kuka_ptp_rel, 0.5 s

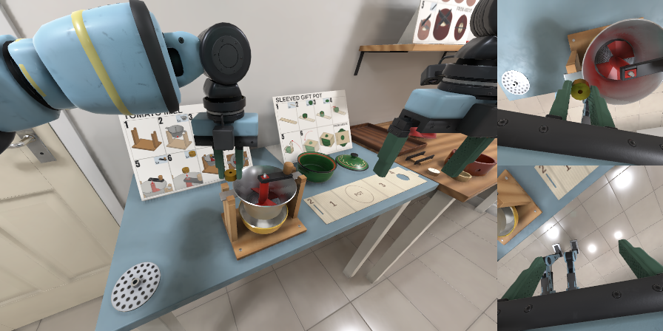R joints 148 53 -83 102 -68 113 -125, 462 -285 263, 0 0 -100, 0 -100 0, 110. L joints 148 15 -95 82 115 -95 65, 517 39 213, 0 -1 -100, -4 -100 1, 26. Torso joints 328. Head 0 34. Camera 228 0 427, 83 0 -56, 0 -100 0

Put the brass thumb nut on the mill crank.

R: PTP_REL {A1 -0.21, A2 0.05, A3 -0.10, A4 0.12, A5 -0.11, A6 -0.18, A7 -0.01}
L: PTP_REL {A1 0.18, A2 -13.51, A3 -2.68, A4 -17.56, A5 1.56, A6 0.20, A7 17.18}
L: GRIP(20.3)
SET_torso({t1 1.6})
